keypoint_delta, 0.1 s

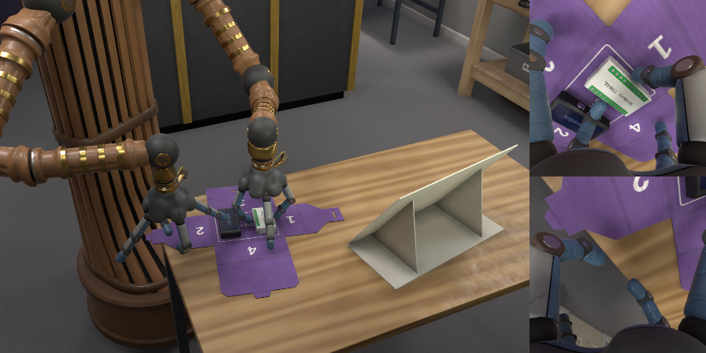R -240 952 1024, 0 100 0, 54 0 -84, 49, tips 0 -34 165, 146 0 157, 0 34 164, -146 0 158. L -9 984 1160, 0 100 0, 98 0 18, 59, tips 0 40 174, 116 0 177, 0 -39 175, -116 0 177. Base. Camera 1010, 0 59 81, 100 0 0

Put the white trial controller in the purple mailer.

R500500500497500504502500496t500500500i500500500m500500500r500500500 L509463501509500506489500493t500506506i517500491m500494503r481500489 B500500500
